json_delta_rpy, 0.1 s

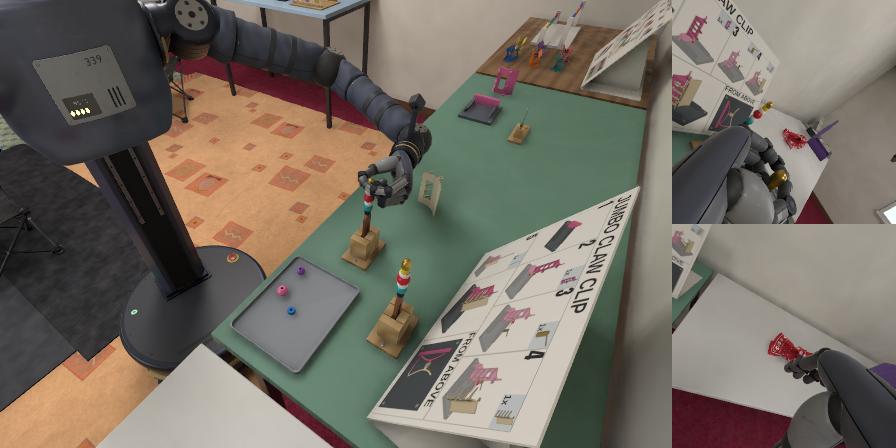R 477 -295 384, 0 0 -100, 100 0 0, 96, tips 15 -12 123, 21 106 124, 4 106 125, -13 107 122, -28 104 102. L 544 294 185, -22 -98 0, -98 22 -1, 0, tips 18 -40 109, 19 -52 110, 7 -44 68, -10 -41 62, -21 -40 56. Base. Camera 903 -51 584, -56 44 -70, 63 77 -1

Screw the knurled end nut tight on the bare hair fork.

{"left": {"thumb": {"thumb_x": 1.9, "thumb_y": -11.4, "thumb_z": -9.7}, "index": {"index_x": 2.8, "index_y": 11.4, "index_z": -10.4}, "ring": {"ring_x": 0.0, "ring_y": 0.0, "ring_z": -1.1}}}
